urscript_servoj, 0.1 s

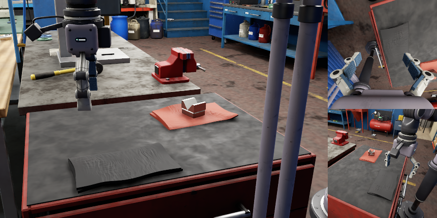R joints -54 21 98 0 90 -21, 294 405 198, 1 0 -100, 97 -25 1, 106. Camera -351 478 411, 89 -31 -34, -33 -94 0
servoj([-0.9446, 0.3752, 1.7191, -0.0056, 1.5659, -0.3747])
rq_move(0)

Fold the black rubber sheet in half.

halt
